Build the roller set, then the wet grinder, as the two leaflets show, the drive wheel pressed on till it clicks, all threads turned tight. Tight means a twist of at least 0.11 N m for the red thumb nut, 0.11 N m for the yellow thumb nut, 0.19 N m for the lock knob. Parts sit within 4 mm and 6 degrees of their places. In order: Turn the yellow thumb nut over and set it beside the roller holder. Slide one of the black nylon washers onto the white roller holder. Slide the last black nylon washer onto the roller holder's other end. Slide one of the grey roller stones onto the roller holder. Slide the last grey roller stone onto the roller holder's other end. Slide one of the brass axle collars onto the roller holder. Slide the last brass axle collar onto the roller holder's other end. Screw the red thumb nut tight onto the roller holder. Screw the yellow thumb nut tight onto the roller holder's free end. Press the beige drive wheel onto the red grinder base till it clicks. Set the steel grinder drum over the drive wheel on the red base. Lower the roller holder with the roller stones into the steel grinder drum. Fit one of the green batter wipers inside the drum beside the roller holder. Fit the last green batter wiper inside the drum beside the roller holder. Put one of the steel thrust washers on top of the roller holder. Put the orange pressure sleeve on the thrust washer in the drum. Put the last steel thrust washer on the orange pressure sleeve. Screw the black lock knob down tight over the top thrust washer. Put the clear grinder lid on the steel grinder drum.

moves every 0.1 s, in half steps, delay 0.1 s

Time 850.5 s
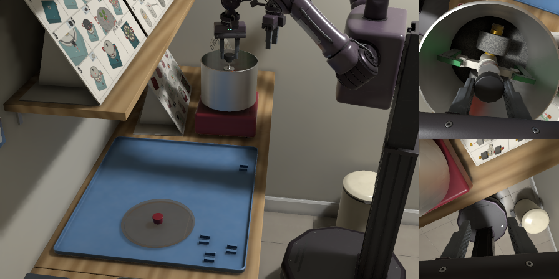C531 R560684723500600500547500588052e627604757 L518683689500600500400500494040e557605623

L502498494
hold
hold
L501500498500500500506
L501504498502500501500
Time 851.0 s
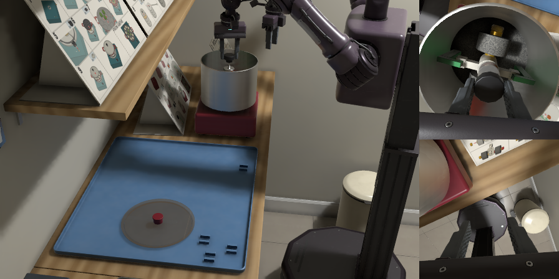C531 R560684723500600500547500588052e627604757 L518683689500600500400500494040e557605622

L503508500
L503508500500500503500
L501508498500500503500
L502508497
L502508497
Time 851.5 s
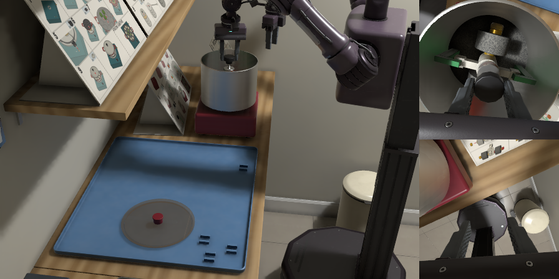C531 R560684723500600500547500588052e627604757 L518685689499600500400499494041e556606622

L502508497
L502508497
L502506497
L502504497
L501504496502508501500
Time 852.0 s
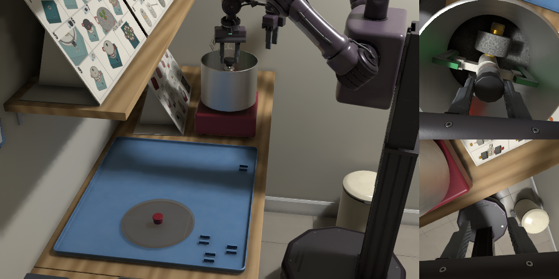C531 R560684723500600500547500588052e627604757 L518687689499600500400499494041e555607621

L502504497502546501500
L502504497500588500500e515484506
L502504497499606502500
L502504497500610503500
L501504496500612500500
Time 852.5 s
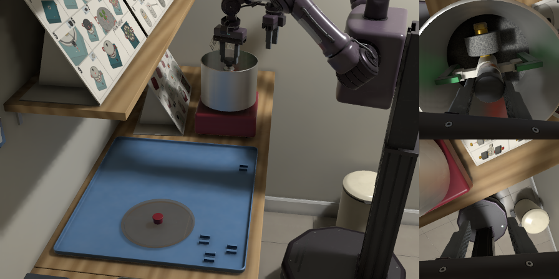C531 R560684723500600500547500588052e627604757 L518687689499600502412499547041e558604621

L501504496500612500500e511494508
L501504496502610501500e503502507
L501504496500610500500e498506506
L501504496502612501500e495506507
L500504497502612501500e497506508
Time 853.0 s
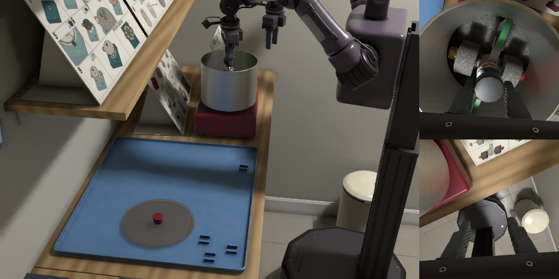C531 R560684723500600500548500588052e627604757 L518687689501600501497499600041e561601622

L500504497500610500500e500504510
L500504497500610500500e499506509
L500502497500612500500e499506509
L500502497501612498500e499506509
L500502497501610498500e503502510
